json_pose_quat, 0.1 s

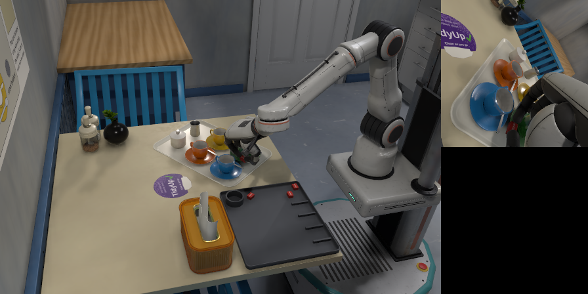R 566 -9 814, -24 -19 -95, 52 -85 4, 6, tips 24 47 155, 25 85 157, 9 64 89, -14 61 80, -31 59 72. Base. Camera 951 1082 1655, -22 -79 -57, -97 25 3
{"arm": {"position": [0.566, -0.009, 0.814], "rotation": [0.059, 0.951, 0.266, -0.144], "gripper": 0.006, "thumb": [0.024, 0.047, 0.155], "index": [0.025, 0.085, 0.157], "middle": [0.009, 0.064, 0.089], "ring": [-0.014, 0.061, 0.080], "little": [-0.031, 0.059, 0.072]}, "base": [0.000, 0.000, 0.000]}

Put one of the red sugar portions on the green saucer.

{"arm": {"position": [0.567, -0.056, 0.810], "rotation": [0.076, 0.948, 0.255, -0.174], "gripper": 0.000, "thumb": [0.025, 0.054, 0.152], "index": [0.026, 0.080, 0.155], "ring": [-0.015, 0.061, 0.080], "little": [-0.031, 0.059, 0.073]}}
